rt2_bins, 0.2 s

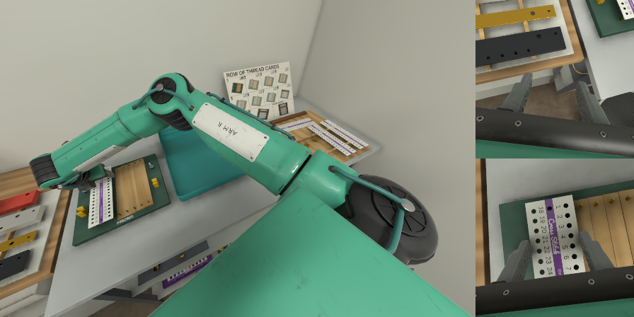R 724 129 854, 54 -10 -83, -16 -99 1, 67. L 467 434 932, 50 -35 -79, -57 -82 0, 60. Base. Head -39 46. Camera 117 -48 1345, 53 -44 -72, -63 -77 0

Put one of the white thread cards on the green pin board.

0 128 128 127 128 128 127 120 128 128 128 128 128 128 116 128 128 128 128 128
